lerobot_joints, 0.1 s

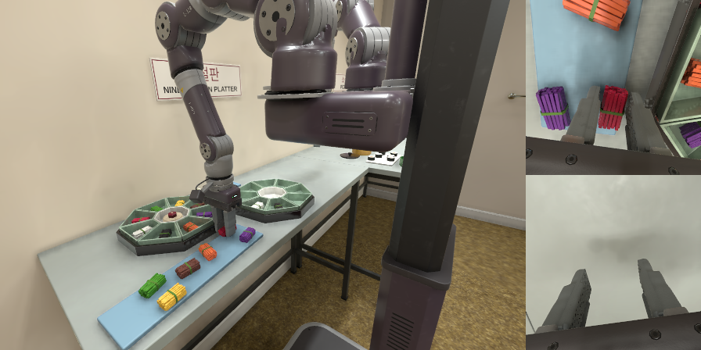R joints 41 42 16 117 -2 4 -46, 302 -401 155, 0 -1 -100, -12 99 -1, 55. L joints 2 59 34 111 0 -24 -90, 276 196 27, 0 0 -100, 100 3 0, 31. Torso joints 900. Base. Camera -167 553 372, 61 -72 -33, -77 -63 -4
{"right_j1.pos": 41.2, "right_j2.pos": 42.0, "right_j3.pos": 16.1, "right_j4.pos": 116.8, "right_j5.pos": -1.9, "right_j6.pos": 4.5, "right_j7.pos": -46.1, "right_grip.pos": 58, "left_j1.pos": 2.1, "left_j2.pos": 58.8, "left_j3.pos": 34.2, "left_j4.pos": 111.0, "left_j5.pos": -0.2, "left_j6.pos": -24.1, "left_j7.pos": -90.2, "left_grip.pos": 33, "t1.pos": 899.9, "forward.pos": 0.0, "left.pos": 0.0, "turn_left.pos": 0.0}

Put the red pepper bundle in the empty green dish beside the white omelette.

{"right_j1.pos": 41.2, "right_j2.pos": 42.0, "right_j3.pos": 16.1, "right_j4.pos": 116.8, "right_j5.pos": -1.9, "right_j6.pos": 4.5, "right_j7.pos": -46.1, "right_grip.pos": 58, "left_j1.pos": 2.2, "left_j2.pos": 58.7, "left_j3.pos": 34.1, "left_j4.pos": 111.0, "left_j5.pos": -0.1, "left_j6.pos": -23.9, "left_j7.pos": -90.3, "left_grip.pos": 30, "t1.pos": 899.9, "forward.pos": 0.0, "left.pos": 0.2, "turn_left.pos": 0.0}
